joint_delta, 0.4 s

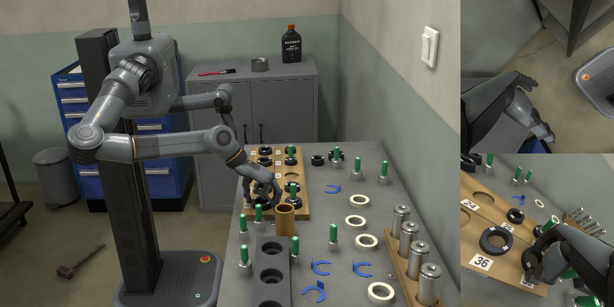R joints -28 68 2 129 34 -54 45, 446 -409 891, 0 -1 -100, 99 -15 0, 55, tips 17 11 124, 27 83 125, 6 82 125, -14 43 56. L joints -32 18 -8 132 8 -100 8, 239 316 776, -62 9 -78, -78 -5 62, 96, tips 17 13 122, 29 -106 123, 6 -107 125, -18 -107 121. Torso joints 674. Base. Camera 492 -1485 1543, -10 90 -42, 99 8 -8

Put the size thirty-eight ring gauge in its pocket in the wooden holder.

R540547544542571427524520t500489500i501511500m500510500r500499505 L501500500499500500500500 B500500500
